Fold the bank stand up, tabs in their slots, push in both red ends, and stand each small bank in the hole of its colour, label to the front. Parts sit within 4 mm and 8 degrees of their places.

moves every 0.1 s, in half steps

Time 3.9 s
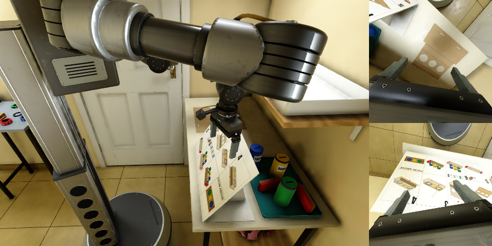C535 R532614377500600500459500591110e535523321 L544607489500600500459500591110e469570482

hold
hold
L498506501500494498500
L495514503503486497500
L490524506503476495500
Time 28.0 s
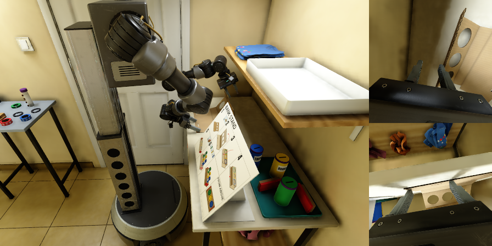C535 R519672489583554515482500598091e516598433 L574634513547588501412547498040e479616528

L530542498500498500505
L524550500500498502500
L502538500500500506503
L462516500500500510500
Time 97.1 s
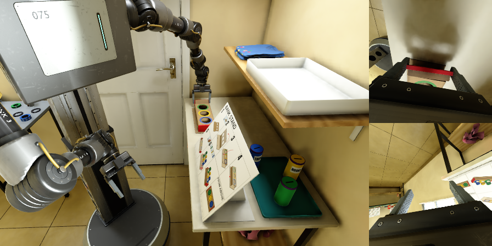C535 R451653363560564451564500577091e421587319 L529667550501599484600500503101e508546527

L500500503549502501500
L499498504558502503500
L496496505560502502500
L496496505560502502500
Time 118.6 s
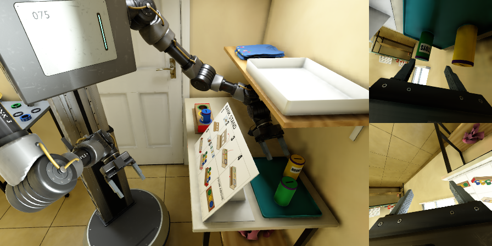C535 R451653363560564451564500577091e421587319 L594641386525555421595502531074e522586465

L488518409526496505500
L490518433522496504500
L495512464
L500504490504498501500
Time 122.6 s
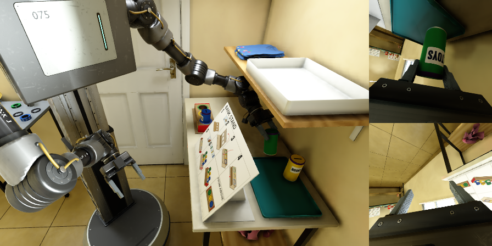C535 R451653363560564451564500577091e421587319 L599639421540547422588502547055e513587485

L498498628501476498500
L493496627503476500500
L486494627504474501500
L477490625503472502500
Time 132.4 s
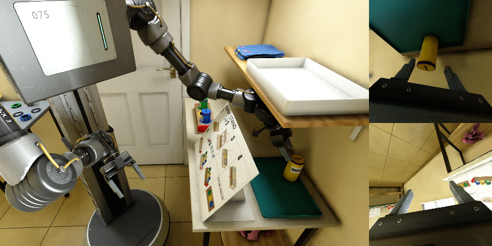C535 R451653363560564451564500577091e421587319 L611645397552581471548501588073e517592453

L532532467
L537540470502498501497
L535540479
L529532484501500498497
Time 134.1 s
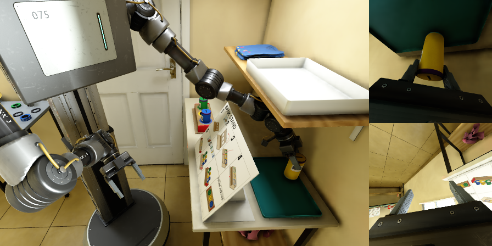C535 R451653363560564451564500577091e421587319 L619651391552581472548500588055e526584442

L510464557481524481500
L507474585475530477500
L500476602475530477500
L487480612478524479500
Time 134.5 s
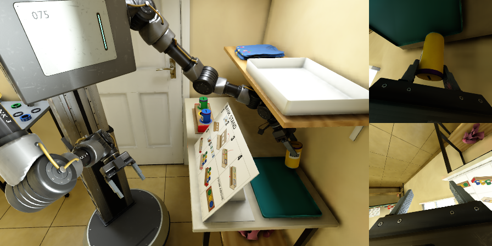C535 R451653363560564451564500577091e421587319 L620645406555568452562504578055e523586460

L474482613484516481500
L462486616489510484500
L454486616492504487500
L453486614494500488500
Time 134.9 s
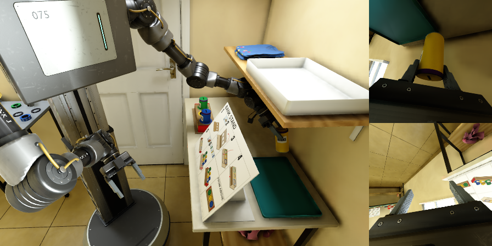C535 R451653363560564451564500577091e421587319 L614642428558558443569503573055e514588480

L448488614496500489500
L445490611
L439492609501502496500
L434490606502506497500
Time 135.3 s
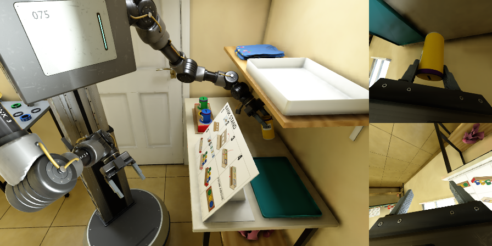C535 R451653363560564451564500577091e421587319 L603640450561554442569501573055e501588497

L428492601504512501500
L423494595508516503500
L415496591511522506500
L405498584516528509500
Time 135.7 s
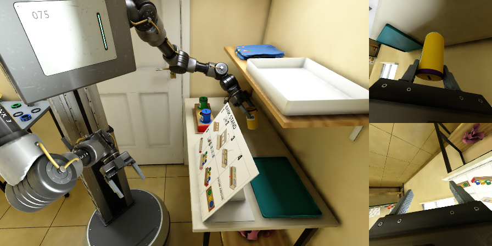C535 R451653363560564451564500577091e421587319 L590639467556557439574499567055e491581513

L401498581519532511500
L394500576523538512500e480432565
L391500574526542512500e486430557
L388500571527548510500
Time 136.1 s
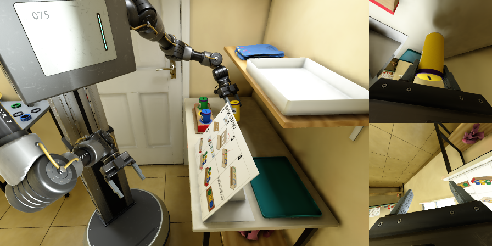C535 R451653363560564451564500577091e421587319 L568638484534570438589496545055e486568526

L384502569526554509500
L383504568520560507500
L385504564515562506500
L391504556509566504500
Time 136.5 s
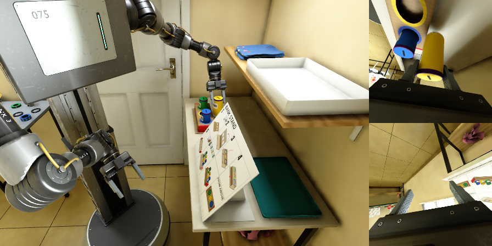C535 R451653363560564451564500577091e421587319 L546638497508580441600497508055e486553534

L403506548504564505500
L425512537501552506500
L448518526502536504500
L472514514
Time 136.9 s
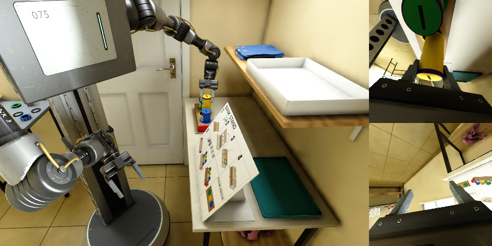C535 R451653363560564451564500577091e421587319 L532640505487581443597499476055e493545535

hold
hold
hold
hold
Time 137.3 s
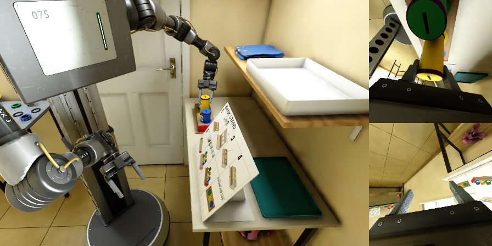C535 R451653363560564451564500577091e421587319 L529641506484581444596500471055e493545534

hold
hold
L500500500
hold
hold
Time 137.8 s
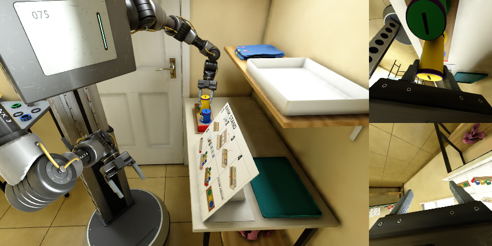C535 R451653363560564451564500577091e421587319 L529641506484581444596500471055e493545534

L499504502500502500500
L498510503500504500500
L498518503
L500522500
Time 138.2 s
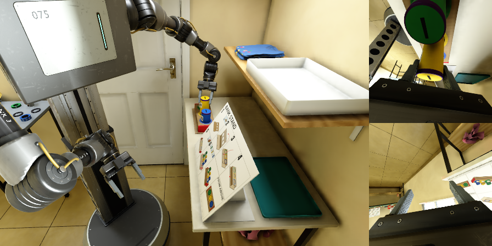C535 R451653363560564451564500577091e421587319 L529644506482581444595500470055e495545533

L500516500
hold
hold
hold
L500520500
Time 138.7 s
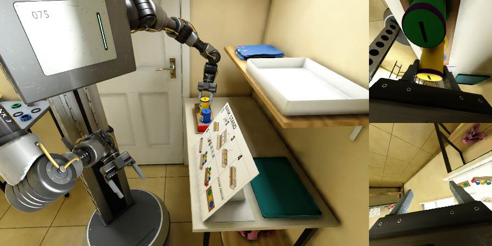C535 R451653363560564451564500577091e421587319 L529645506483581444595500470055e496547533

L500540500
L501550498
L501542498
L500526500
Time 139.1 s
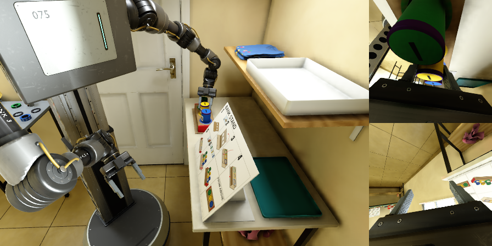C535 R451653363560564451564500577091e421587319 L529654506483581444595500470055e499552529

hold
hold
hold
hold
L499502502502500501519
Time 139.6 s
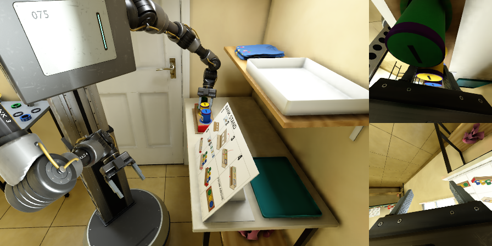C535 R451653363560564451564500577091e421587319 L529655506483581444595499470055e499553528

hold
hold
hold
L502484507
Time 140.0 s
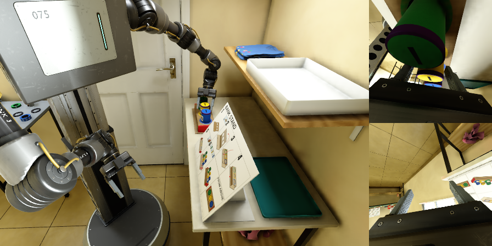C535 R451653363560564451564500577091e421587319 L529655506482581445595500470074e499553528

L506460522
L510440530497498500500
L510434530
L512434511492488501500
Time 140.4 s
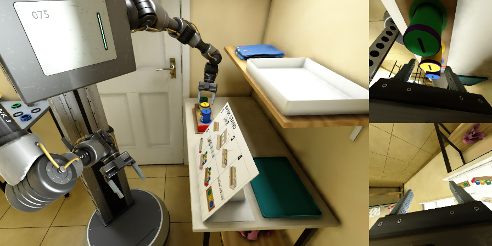C535 R451653363560564451564500577091e421587319 L531645511483581444596500471074e499546531

L512436484482476504500
L509436464476466505500
L511436458475464504500
L508450469479470502500
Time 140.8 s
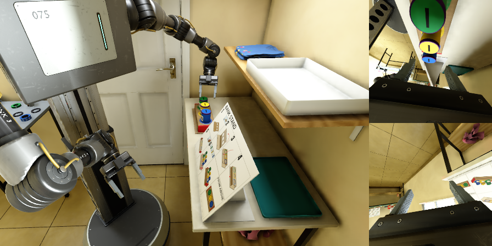C535 R451653363560564451564500577091e421587319 L533633507493573432599500489074e491544536

L504472481
L500492493
hold
hold
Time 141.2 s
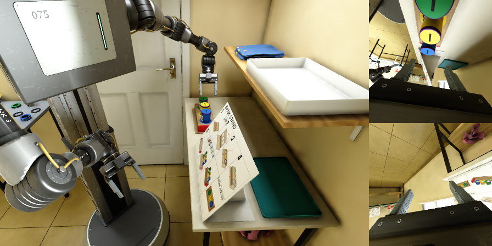C535 R451653363560564451564500577091e421587319 L534630504498569428600500496074e486545537

hold
hold
hold
hold
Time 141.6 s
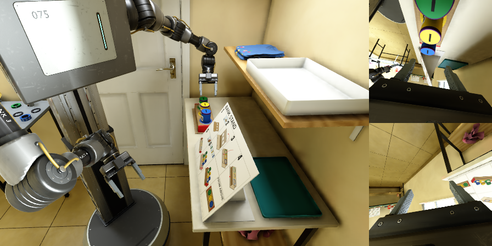C535 R451653363560564451564500577091e421587319 L534630504498569428600500496074e486545537

hold
hold
hold
hold
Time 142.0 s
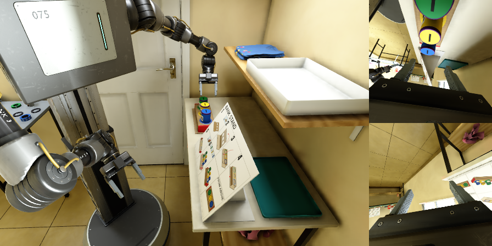C535 R451653363560564451564500577091e421587319 L534630504498569428600500496074e486545537

hold
hold
hold
hold
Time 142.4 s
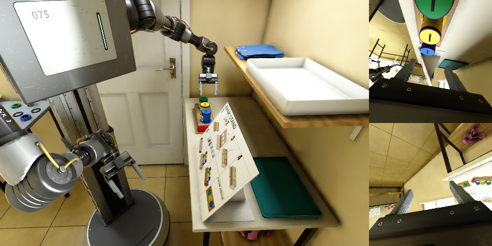C535 R451653363560564451564500577091e421587319 L534630504498569428600500496074e486545537

hold
hold
hold
hold
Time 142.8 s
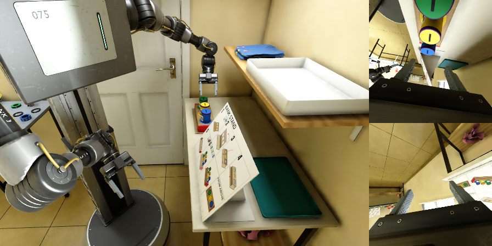C535 R451653363560564451564500577091e421587319 L534630504498569428600500496074e486545537

done
